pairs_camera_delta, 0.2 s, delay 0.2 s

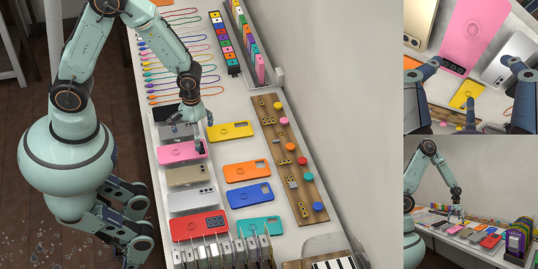R -26 -3 1927, 5 70 71, -19 -70 69, 120, tips 0 -65 147, 59 34 147, -61 34 147. Base. Camera 1458, -6 -70 -72

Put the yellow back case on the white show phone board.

position x=+81 y=-41 z=+45 rotation rx=-0.1 ry=+0.0 rz=-0.7 grip=+1 thumb thumb_x=+0 thumb_y=+0 thumb_z=+0 index index_x=-1 index_y=+0 index_z=+0 middle middle_x=+3 middle_y=-1 middle_z=+0 | base forward=+0 left=+0 turn_left=+0.0
